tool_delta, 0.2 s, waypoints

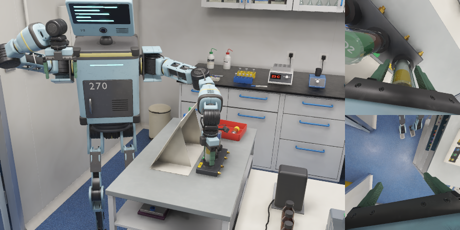R -485 408 1530, 0 100 0, 99 0 14, 110. L 179 773 1453, 0 100 1, 25 1 -97, 66. Base. Camera 840, 1 36 93, 100 -1 0

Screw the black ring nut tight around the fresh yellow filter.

L500500500500499448500 B500500500
